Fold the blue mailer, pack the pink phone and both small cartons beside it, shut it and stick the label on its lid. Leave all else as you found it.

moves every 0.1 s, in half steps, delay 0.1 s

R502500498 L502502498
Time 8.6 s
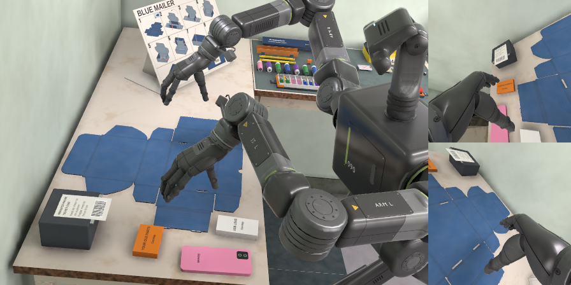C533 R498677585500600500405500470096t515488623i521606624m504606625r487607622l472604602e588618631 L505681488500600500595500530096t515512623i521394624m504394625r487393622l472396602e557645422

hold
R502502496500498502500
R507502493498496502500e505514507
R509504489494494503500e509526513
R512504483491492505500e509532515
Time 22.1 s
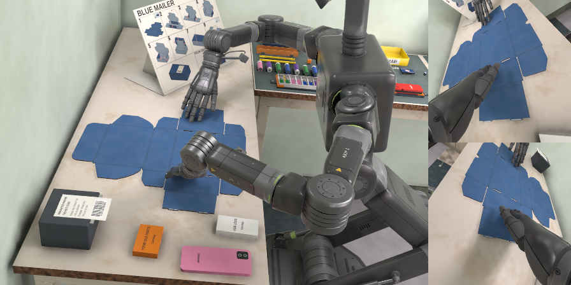C533 R517713639505599514463515408031t555604575i526643598m504657597r483645598l460623585e571668714 L508713518503599487525487404030t556396574i527356597m503347601r482355597l461379588e574662458

R530504541i500501498m500495507 L536506544m505503504
R532504537i500501499m500494507 L538506538m505504505
R533504533i500500501 L539508534
R533504529m501494507 L537508528496502498500
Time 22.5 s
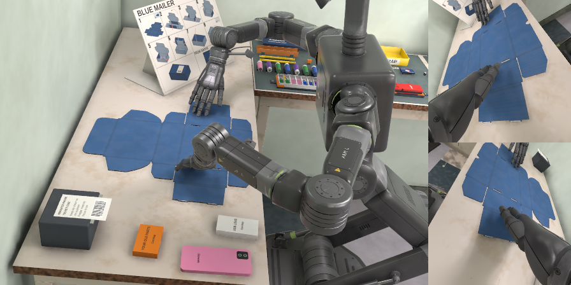C533 R523713648505599513464514408032t555604575i526644596m504656599r483645598l460623585e581666719 L515713527503599487526486404030t556396574i527356597m504346601r482355597l460379588e573662458

R534504523502498498500i500499500m502494507 L538508522
R532506517m502494506 L536508518
R529506515i501500500 L533506513
R525506513m502494507 L529506509e502492498
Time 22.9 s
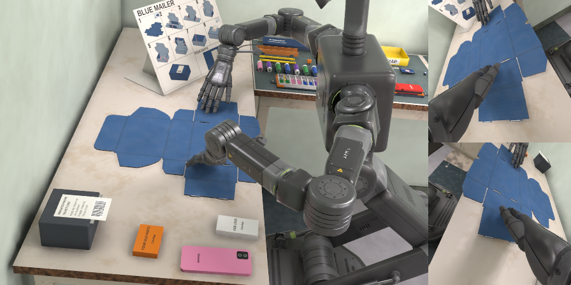C533 R529713653505599513464514408031t555604575i526643597m504655600r483645598l460623585e589664723 L522713532503599487526487404030t556396574i527356597m504346601r482355597l460379588e575662457

R521506508i500500501m502494507 L525506507
R518506506 L520506504m504505506
R512502503m502493508 L514504503
R506480501m502492508 L508482503m504506506
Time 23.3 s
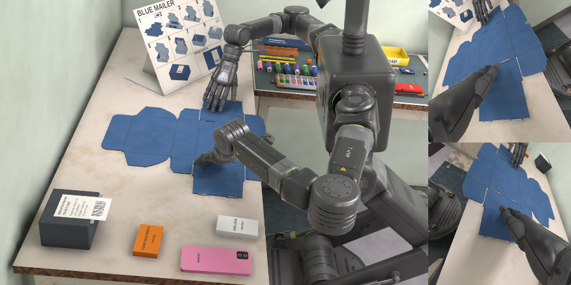C533 R533713655505599513464514408031t555604575i527644597m504655600r483645598l460623585e594662724 L526713534503599487526486404030t556396574i527356597m504345601r482355597l460379588e577661456

R500458498504500498500 L504460504496500500500
R487448491502506500500m501497502 L498452516498492500500m500502502
R476454484500516502500m499504496 L497460534500484500500m497497497
R460464476498526502500e461494490 L492476556502476502500m497496496
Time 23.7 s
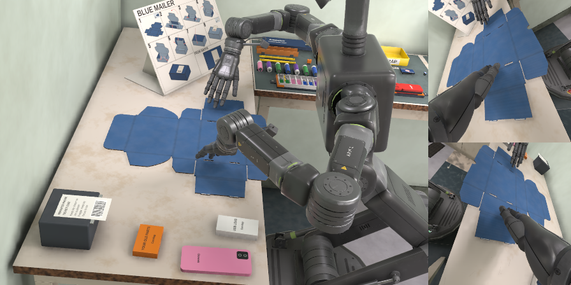C533 R533706655505599514463515408027t555604575i527644597m506647608r483645598l460623585e593661724 L527706535504599486528485405028t556396574i527356597m508351606r482355597l460379588e575659457

R449472469498532504500m499504496 L491486571504470504500
R443474464497534506500m499502498 L490490577506466505500m499498498
R443476464497534506500 L492492580506464503500
R443476464496536504500m500501499 L492492582506464503500e427504551
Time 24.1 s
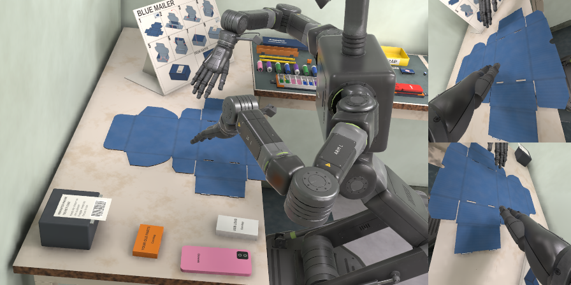C533 R523698648505599511443512419029t555604575i527644597m505652603r483645598l460623585e583660721 L525702549504599489548488413030t556396574i527356597m505347603r482355597l460379588e564661462

R443476464496536504500 L492492582506462505500
R445476464497536506500 L492492580506462505500
R445476464497536506500 L492492580506464505500
R445476464497536506500 L492492580506464505500
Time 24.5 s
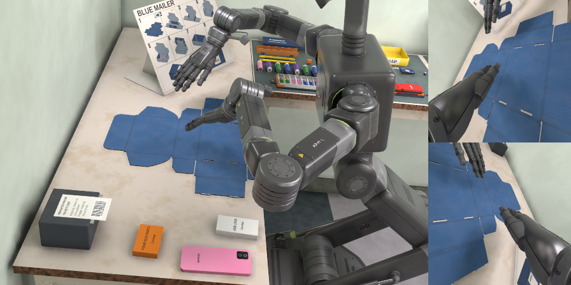C533 R511693640505600507423509437030t555604575i527644597m504653602r483645598l460623585e570660715 L523700567504600494570493429030t556396574i527356597m505346602r482355597l460379588e548662475

R443474464495536506500 L492492578506464505500
R443474462495536506500 L495494566504470502500e448494581
R445474462497534506500 L497494550502478502500
R447476465497534506500 L499496526502488502500
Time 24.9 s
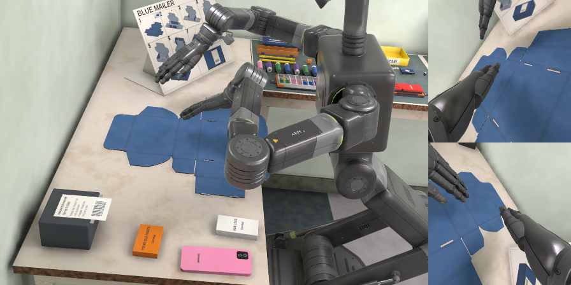C533 R498687633503600503409504459030t555604575i527644597m504653602r483645598l460623585e558659706 L521698583503600498586497448030t556396574i527356597m505346602r482355597l460379588e534663493

R449478465497534506500
R457480470498530504500
R468484477498522504500e471482467
R483492488
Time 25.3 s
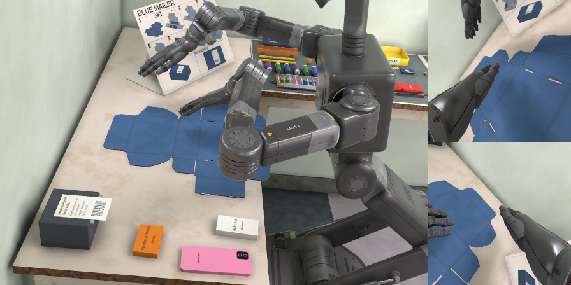C533 R487682625501600501402501483030t555604575i527644597m504653602r483645598l460623585e548657696 L521697587502600499588498453030t556396574i527356597m505346602r482355597l460379588e532662498

R494498495500504502500
R502500500
hold
hold
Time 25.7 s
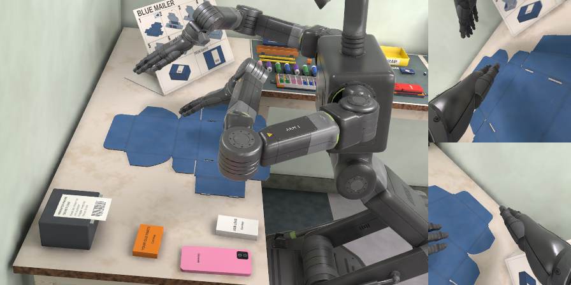C533 R484681624500600500401500488030t555604575i527644597m504653602r483645598l460623585e546655693 L521697587502600499588498453030t556396574i527356597m505346602r482355597l460379588e531662498

hold
L502502498
hold
L502502498
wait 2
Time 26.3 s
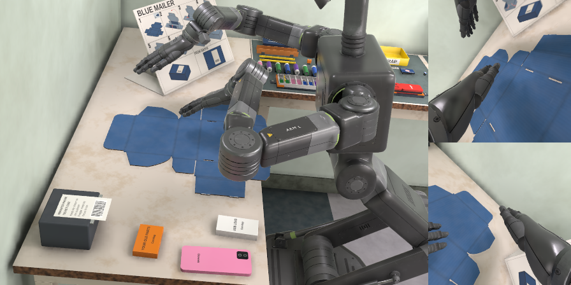C533 R484681624500600500401500488030t555604575i527644597m504653602r483645598l460623585e546655693 L521697586502600499588498453030t556396574i527356597m505346602r482355597l460379588e532662498

Ll500497497
Lt510508504i499505505m500502502r500501501
Lt522532520i497513513m499512511r501506506l500499499
Lt514562538i495527522m499526518r502514514l503506506
Lt481585545i496528520m499537519r504527519l506509510
